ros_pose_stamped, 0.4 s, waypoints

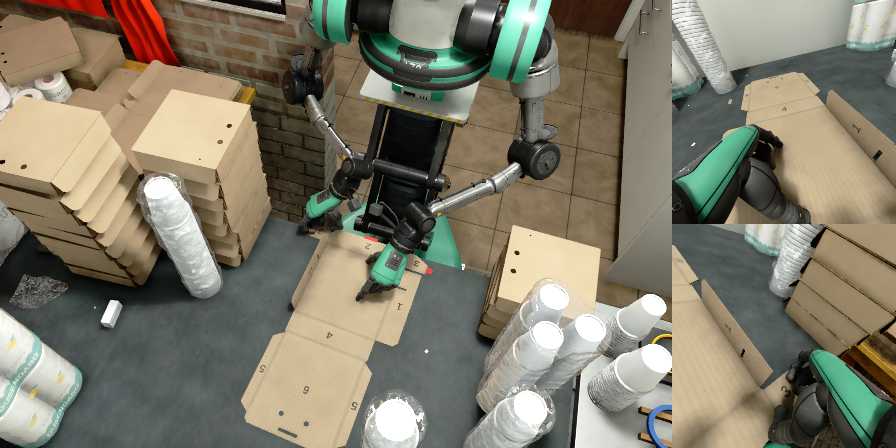R 356 -137 3, 16 12 -98, 44 -90 -4, 23, tips 16 20 107, 17 73 108, 7 44 74, -10 40 66, -22 39 59. L 459 16 14, 5 -45 -89, -100 -9 -1, 65, tips 17 10 123, 15 -98 126, 6 -43 74, -10 -40 66, -21 -39 60. Base. Camera 1053 185 1192, -51 -21 -83, -35 94 -2
right_pose: {position: {x: 0.3563, y: -0.1372, z: 0.0029}, orientation: {x: -0.970, y: -0.220, z: -0.091, w: 0.044}}
right_gripper: {position: 0.0232}
right_thumb: {thumb_x: 0.0160, thumb_y: 0.0203, thumb_z: 0.1069}
right_index: {index_x: 0.0167, index_y: 0.0732, index_z: 0.1075}
right_middle: {middle_x: 0.0066, middle_y: 0.0438, middle_z: 0.0740}
right_ring: {ring_x: -0.0098, ring_y: 0.0401, ring_z: 0.0658}
right_little: {little_x: -0.0216, little_y: 0.0390, little_z: 0.0591}
left_pose: {position: {x: 0.4590, y: 0.0160, z: 0.0138}, orientation: {x: 0.716, y: -0.659, z: 0.175, w: 0.151}}
left_gripper: {position: 0.0651}
left_thumb: {thumb_x: 0.0172, thumb_y: 0.0096, thumb_z: 0.1228}
left_index: {index_x: 0.0153, index_y: -0.0977, index_z: 0.1257}
left_middle: {middle_x: 0.0058, middle_y: -0.0434, middle_z: 0.0743}
left_ring: {ring_x: -0.0101, ring_y: -0.0397, ring_z: 0.0664}
left_little: {little_x: -0.0214, little_y: -0.0392, little_z: 0.0597}
base: {forward: 0.0000, left: 0.0000, turn_left: 0.000}

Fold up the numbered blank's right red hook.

right_pose: {position: {x: 0.3585, y: -0.1378, z: -0.0033}, orientation: {x: -0.970, y: -0.220, z: -0.090, w: 0.044}}
right_gripper: {position: 0.0236}
right_thumb: {thumb_x: 0.0160, thumb_y: 0.0202, thumb_z: 0.1069}
right_index: {index_x: 0.0170, index_y: 0.0734, index_z: 0.1076}
right_middle: {middle_x: 0.0066, middle_y: 0.0438, middle_z: 0.0741}
right_ring: {ring_x: -0.0098, ring_y: 0.0401, ring_z: 0.0655}
right_little: {little_x: -0.0213, little_y: 0.0389, little_z: 0.0591}
left_pose: {position: {x: 0.4566, y: 0.0187, z: -0.0064}, orientation: {x: 0.720, y: -0.658, z: 0.161, w: 0.153}}
left_gripper: {position: 0.0629}
left_thumb: {thumb_x: 0.0082, thumb_y: 0.0070, thumb_z: 0.1222}
left_index: {index_x: 0.0123, index_y: -0.0972, index_z: 0.1254}
left_middle: {middle_x: 0.0060, middle_y: -0.0437, middle_z: 0.0746}
left_ring: {ring_x: -0.0101, ring_y: -0.0398, ring_z: 0.0663}
left_little: {little_x: -0.0211, little_y: -0.0392, little_z: 0.0596}
